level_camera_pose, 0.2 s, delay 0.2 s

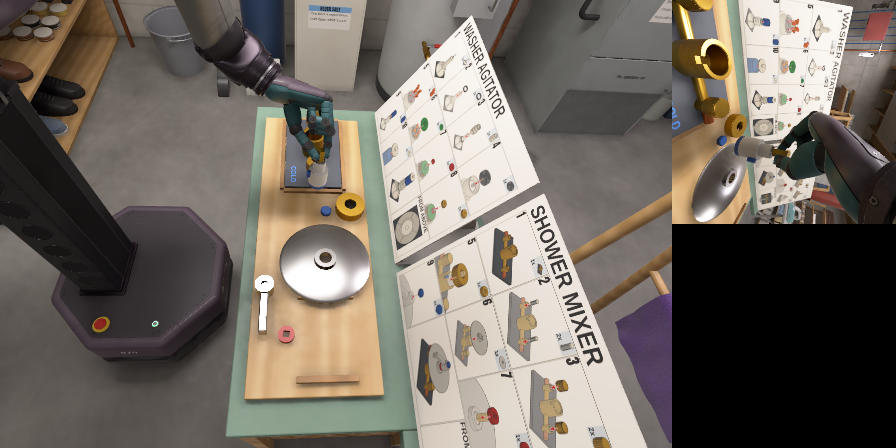R 16 503 465, 31 64 -71, 92 -1 39, 0, tips 15 38 124, 16 57 125, 6 45 63, -10 43 56, -22 42 51. Base. Camera 668, 7 84 53, 100 -9 0
R504626366531564429592499539000t500500500i500500500m500500500r500500500l500500500 B500500500

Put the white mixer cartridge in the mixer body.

R502624396507564423600500509000t503525488i504476488
